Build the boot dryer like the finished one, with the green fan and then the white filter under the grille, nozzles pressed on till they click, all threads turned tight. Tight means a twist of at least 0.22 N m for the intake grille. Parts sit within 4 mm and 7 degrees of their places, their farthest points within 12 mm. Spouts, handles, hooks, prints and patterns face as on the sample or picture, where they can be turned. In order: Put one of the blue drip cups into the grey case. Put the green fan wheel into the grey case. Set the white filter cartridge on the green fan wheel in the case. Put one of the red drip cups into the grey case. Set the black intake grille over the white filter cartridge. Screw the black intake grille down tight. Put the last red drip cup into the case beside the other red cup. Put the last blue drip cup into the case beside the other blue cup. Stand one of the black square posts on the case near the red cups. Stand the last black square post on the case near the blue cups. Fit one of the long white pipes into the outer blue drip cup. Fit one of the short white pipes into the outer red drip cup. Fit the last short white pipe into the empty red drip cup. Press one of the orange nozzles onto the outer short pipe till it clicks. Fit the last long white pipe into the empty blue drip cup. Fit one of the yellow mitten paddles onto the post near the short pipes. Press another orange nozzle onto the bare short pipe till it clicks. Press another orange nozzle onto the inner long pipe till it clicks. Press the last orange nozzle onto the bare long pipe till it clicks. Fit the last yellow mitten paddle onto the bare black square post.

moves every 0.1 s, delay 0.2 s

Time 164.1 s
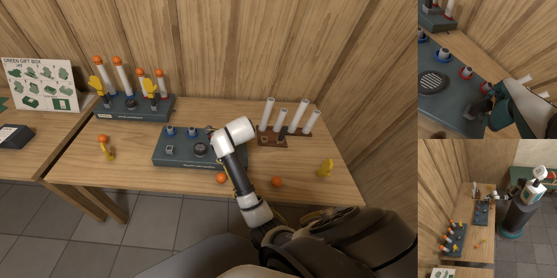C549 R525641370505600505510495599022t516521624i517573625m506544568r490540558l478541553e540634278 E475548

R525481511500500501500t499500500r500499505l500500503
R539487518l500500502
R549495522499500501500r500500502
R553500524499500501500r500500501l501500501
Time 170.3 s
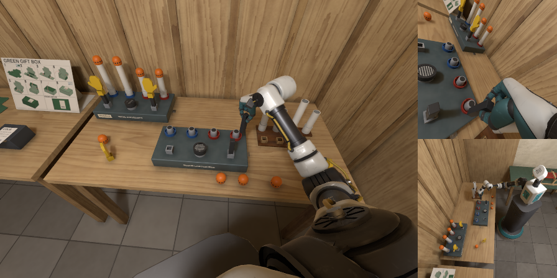C549 R532628390499600502441498581007t516530624i517558625m506545563r490543556l478542551e571613301 E475548

R438499488500481500500
R438500488500481500500
R438500488500481500500
R438501487500481500500
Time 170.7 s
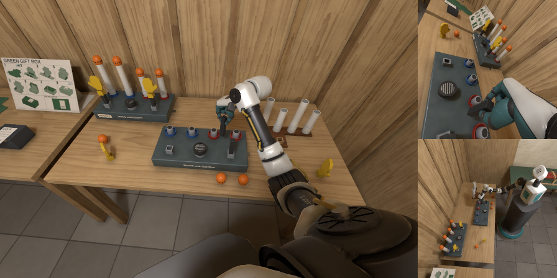C549 R509629386498600501423498564007t516530624i517558625m506545563r490543556l478542551e549618304 E475548

R438501487500482500500
R438502487500482500500
R439503487500481500500
R441503488500481500500
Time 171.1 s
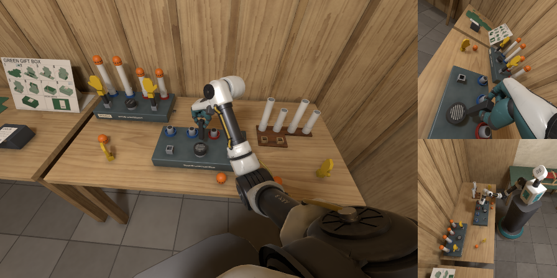C549 R486630382498600501410498543007t516530624i517558625m506545563r490543556l478542551e528618305 E475548

R446503488500483500500
R454503490501486501500
R463503491500489501500
R472502494500492500500
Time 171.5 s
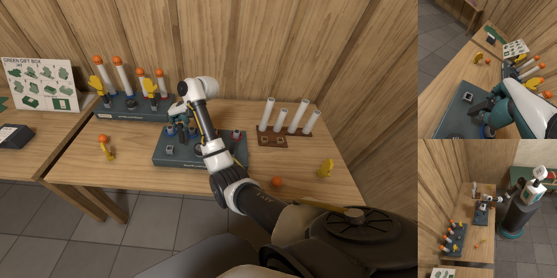C549 R466632377498600500402498522007t516530624i517558625m506545563r490543556l478542551e512613305 E475548

R479500495500494500500
R485500496501495500500
R491500497
R494499498
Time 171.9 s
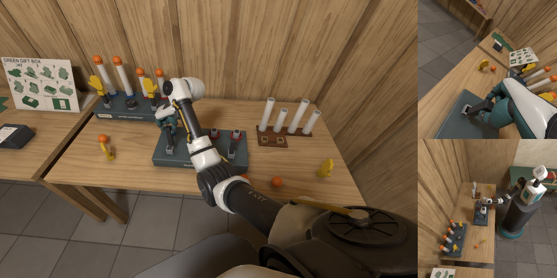C549 R457633376498600500401498512007t516530624i517558625m506545563r490543556l478542551e506610305 E475548

R496499498500499500500
hold
hold
hold
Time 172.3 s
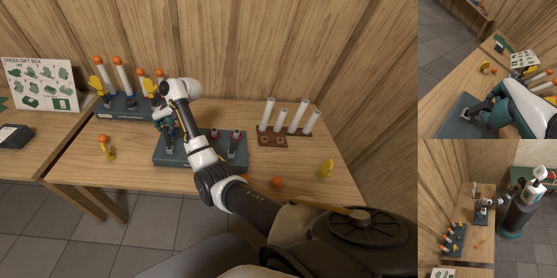C549 R455633376498600500401498511007t516530624i517558625m506545563r490543556l478542551e505609305 E475548

R500506499
R500513499
R500515499
R499510499
R499507499t506528489
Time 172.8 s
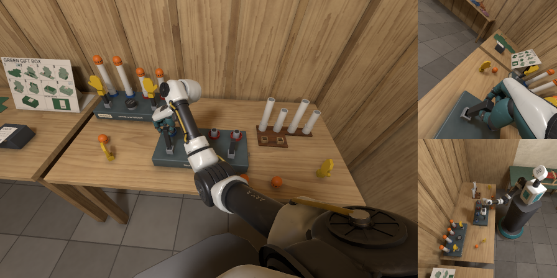C549 R455637376498600500401498511007t516530624i517558625m506545563r490543556l478542551e505610304 E475548

R499505498
R500503498
hold
hold
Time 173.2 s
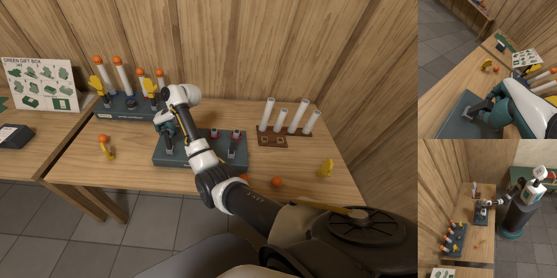C549 R455639376498600500401498511007t518530624i517558625m506545563r490543556l478542551e505610304 E475548

hold
R499506499
R499511498
R498515497t503528489
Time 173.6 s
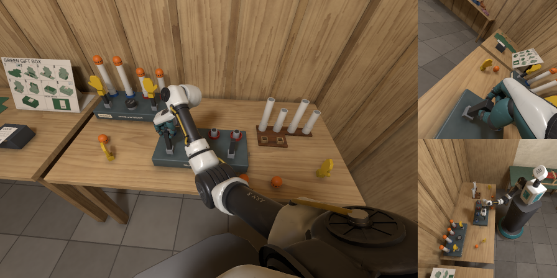C549 R455640376498600501401497511007t518530624i517558625m506545563r490543556l478542551e505610304 E475548

R499517496
R499518497
R500518498
R500514498
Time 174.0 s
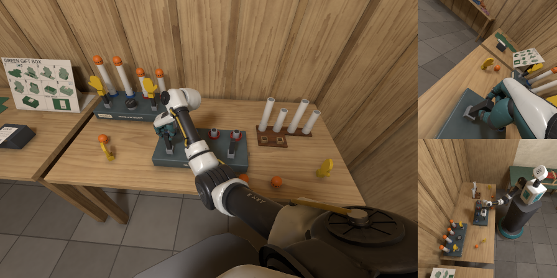C549 R455644376497600501401497511006t518530624i517558625m506545563r490543556l478542551e505611303 E475548

hold
hold
R499504497t502521493i503479491
R499501498t501507498i501493498
R499499497t500499500i499501500
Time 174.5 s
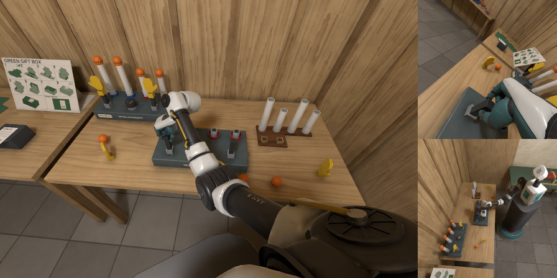C548 R455646376497600501401497511006t518530624i517558625m506545563r490543556l478542551e505611303 E475548

R500496497t499497500i497503500
R500484498t500496500i499505500
R500471498t498491500i498512499m500499505r500498504l500499504
R500462499t498494500m500499506l500499503
